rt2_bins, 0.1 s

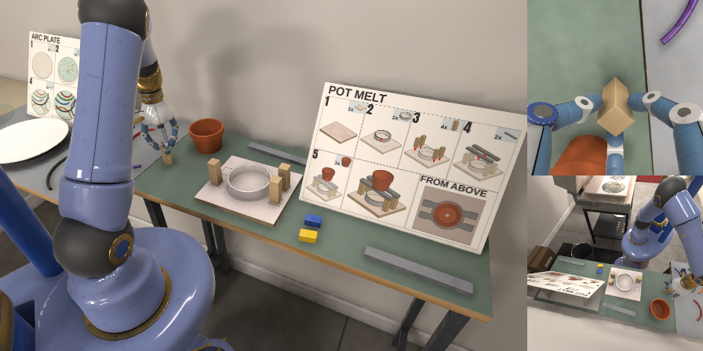R 251 436 62, 0 0 -100, 9 100 0, 29, tips 0 -23 147, 20 11 147, -19 11 147. Base. Camera 131 -397 606, 36 67 -65, 87 -49 -3

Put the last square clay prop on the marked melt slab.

0 128 128 128 128 128 128 234 128 128 128 128 128 128 129 128 128 128 128 128
